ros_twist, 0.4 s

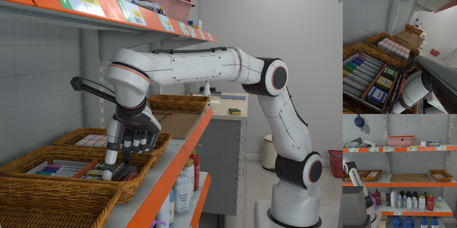R 538 339 62, 21 1 -98, 4 -100 0, 95, tips 21 -12 176, 21 145 177, 9 63 92, -15 60 82, -31 58 74. Base. Camera 226 1105 357, 22 -96 -19, -97 -23 1

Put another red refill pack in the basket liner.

twist: {linear: {x: 0.000, y: 0.000, z: 0.000}, angular: {x: 0.00, y: 0.00, z: 0.00}}
gripper: {position: 0.099}
thumb: {thumb_x: 0.000, thumb_y: -0.009, thumb_z: -0.003}
index: {index_x: 0.000, index_y: 0.010, index_z: -0.005}
middle: {middle_x: 0.000, middle_y: 0.002, middle_z: 0.024}
ring: {ring_x: 0.001, ring_y: -0.004, ring_z: 0.014}
little: {little_x: 0.001, little_y: -0.011, little_z: 0.014}
cmd_vel: {linear: {x: 0.000, y: 0.000}, angular: {z: 0.000}}
